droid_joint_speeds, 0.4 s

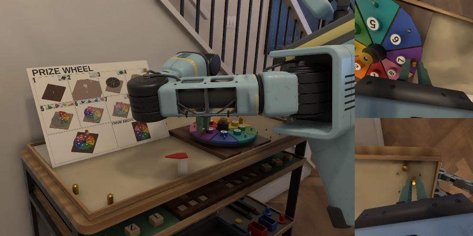R joints 122 64 -100 137 -96 84 -32, 359 -256 35, 0 0 -100, -97 -26 0, 13. L joints 110 45 -77 121 87 -99 -104, 432 179 81, 0 0 -100, -1 100 0, 20. Torso joints 368. Base. Camera -234 851 408, 73 -61 -30, -64 -77 2

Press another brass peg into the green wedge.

[0.02, 0.00, 0.02, 0.01, 0.04, 0.02, 0.00, 1.00, 0.05, -0.01, 0.04, -0.02, 0.06, -0.05, 0.02, 0.75, 0.000, 0.000, 0.000, 0.000]
